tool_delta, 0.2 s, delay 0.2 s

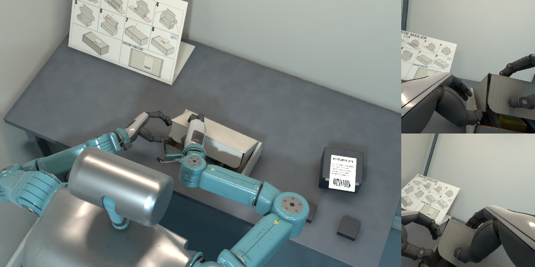R -59 1508 938, -24 80 55, 41 -43 81, 47, tips 15 16 124, 21 77 125, 4 78 125. L -128 1561 972, 86 51 0, -11 20 -97, 38, tips 20 -21 124, 21 -74 125, 4 -74 126. Base. Camera 2454, -1 85 52, 100 1 0

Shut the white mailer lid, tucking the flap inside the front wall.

R496493508493500497499t499501500i500500500m499498500 L492500503500498500505t477505498i500500500m500500500 B500500500
